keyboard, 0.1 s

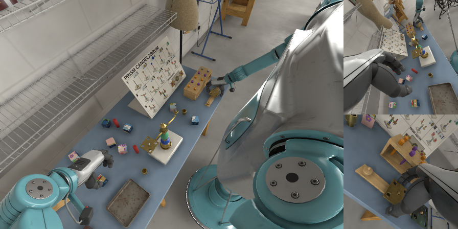R 252 850 740, 0 100 -1, -85 1 53, 72, tips 15 3 125, 24 90 125, 7 90 125. L -215 513 141, 0 100 0, -21 0 -98, 41, tips 15 -19 124, 24 -74 125, 7 -75 125. Base. Camera 875, -2 83 56, 100 3 0

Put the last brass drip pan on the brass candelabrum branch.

-
